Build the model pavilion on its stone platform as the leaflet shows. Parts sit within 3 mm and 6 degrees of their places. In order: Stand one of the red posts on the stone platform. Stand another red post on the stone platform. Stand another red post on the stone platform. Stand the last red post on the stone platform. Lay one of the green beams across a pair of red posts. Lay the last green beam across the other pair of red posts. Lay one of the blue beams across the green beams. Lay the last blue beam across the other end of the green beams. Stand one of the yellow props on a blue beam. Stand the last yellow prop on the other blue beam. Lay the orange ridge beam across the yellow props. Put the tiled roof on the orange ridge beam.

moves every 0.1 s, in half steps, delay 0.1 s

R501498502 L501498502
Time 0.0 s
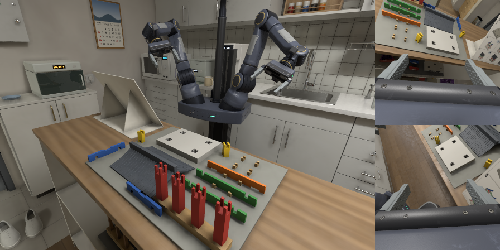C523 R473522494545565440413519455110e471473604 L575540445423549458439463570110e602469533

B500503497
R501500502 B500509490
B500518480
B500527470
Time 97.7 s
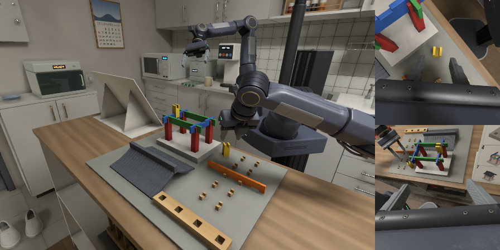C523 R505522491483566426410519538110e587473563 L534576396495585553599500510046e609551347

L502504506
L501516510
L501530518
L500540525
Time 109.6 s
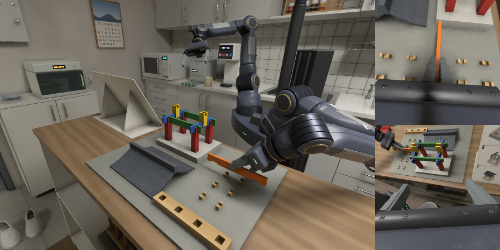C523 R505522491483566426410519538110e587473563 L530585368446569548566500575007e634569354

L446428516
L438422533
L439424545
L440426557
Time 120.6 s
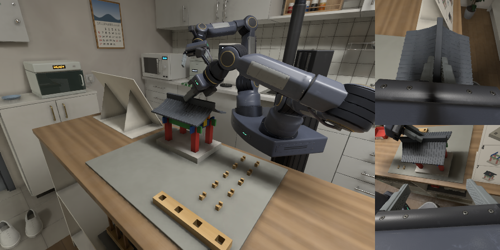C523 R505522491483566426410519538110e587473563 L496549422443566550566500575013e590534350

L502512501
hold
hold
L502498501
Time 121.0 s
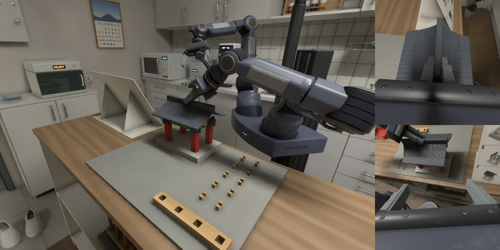C523 R505522491483566426410519538110e587473563 L496551422443566550566500575013e590535350

hold
L502500501500500500515
hold
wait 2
L502494499
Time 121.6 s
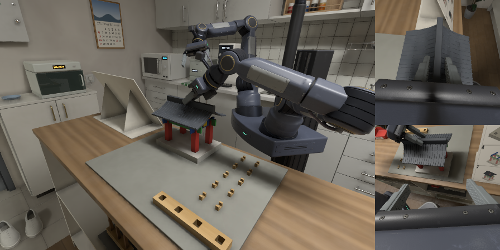C523 R505522491483566426410519538110e587473563 L496551422443566550566500575028e591535350

L511478493
L521458486
L529438478e520490499
L534426473500500500540
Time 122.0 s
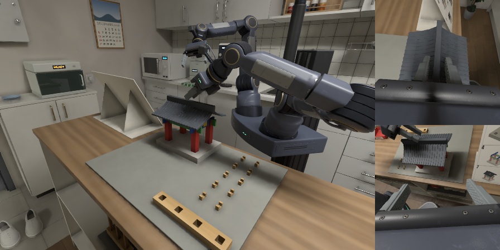C523 R505522491483566426410519538110e587473563 L499545420443566550566500575028e593534350

L538418470500500500540
L539418469500500500540
L538418470500500500540
L536420470500500500540
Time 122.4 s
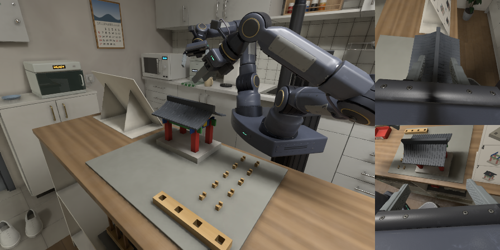C523 R505522491483566426410519538110e587473563 L508525412443566550566500575061e599528350

L533430475500500500540
L526446481500500500540
L514472492500500500531
L506490498
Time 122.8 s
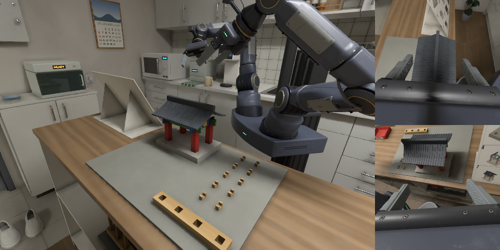C523 R505522491483566426410519538110e587473563 L513514407443565550566500575101e601524351

L502498501
hold
hold
hold
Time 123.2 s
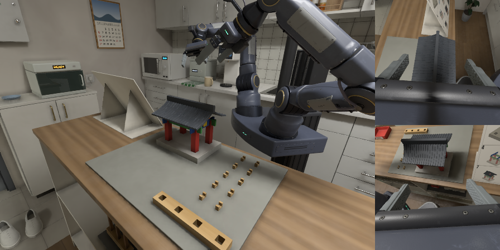C523 R505522491483566426410519538110e587473563 L513514407443565550566500575110e602524351

hold
hold
hold
hold
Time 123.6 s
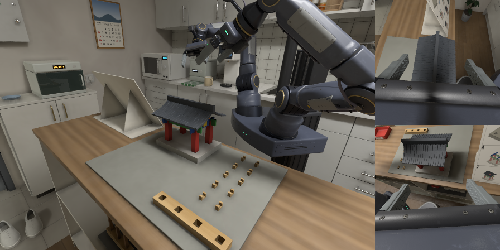C523 R505522491483566426410519538110e587473563 L513514407443565550566500575110e602524351

done
